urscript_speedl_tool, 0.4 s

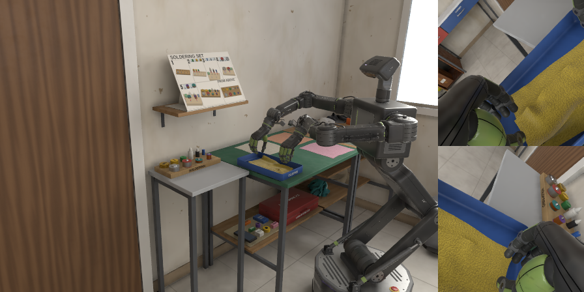R 229 640 1871, 1 100 1, -87 1 -50, 28, tips 15 25 124, 21 69 125, 4 69 126, -13 69 122, -27 71 109. L 356 638 1728, -2 100 -1, 87 2 50, 29, tips 15 -25 124, 21 -68 126, 4 -69 125, -12 -69 122, -28 -71 109. Base. Camera 711, 0 31 95, 100 0 0

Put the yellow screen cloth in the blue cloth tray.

speedl(in_tool([-0.001, 0.006, -0.013, 0.00, 0.00, 0.00]), a=5) # right
rq_move(181) # right
set_thumb([0.000, 0.000, 0.000]) # right
set_index([0.000, 0.000, 0.000]) # right
set_middle([0.000, 0.000, 0.000]) # right
set_ring([0.000, 0.000, 0.000]) # right
set_little([0.000, 0.000, 0.000]) # right
speedl(in_tool([-0.001, -0.008, -0.012, 0.00, 0.00, 0.00]), a=5) # left
rq_move(178) # left
set_thumb([0.000, 0.000, 0.000]) # left
set_index([0.000, 0.000, 0.000]) # left
set_middle([0.000, 0.000, 0.000]) # left
set_ring([0.000, 0.000, 0.000]) # left
set_little([0.000, 0.000, 0.000]) # left
set_base([0.000, 0.000, 0.000])
